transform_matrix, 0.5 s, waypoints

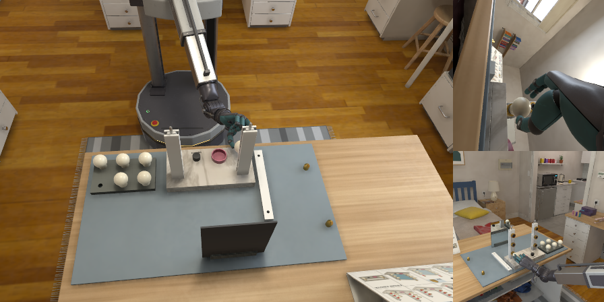R 782 267 92, 100 -3 1, 2 80 60, 50, tips 15 15 122, 24 80 123, 6 81 123, -9 31 78, -18 32 70. Base. Camera 1414 148 973, -56 6 -83, 4 100 5
matrix: 0.030 0.016 0.999 0.782 0.601 0.798 -0.031 0.267 -0.798 0.602 0.014 0.092; gripper: 0.050; thumb: 0.015 0.015 0.122; index: 0.024 0.080 0.123; middle: 0.006 0.081 0.123; ring: -0.009 0.031 0.078; little: -0.018 0.032 0.070
base: 0.000 0.000 0.000

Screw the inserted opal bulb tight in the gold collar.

matrix: 0.066 0.006 0.998 0.798 -0.153 0.988 0.004 0.267 -0.986 -0.153 0.066 0.089; little: -0.017 0.033 0.070
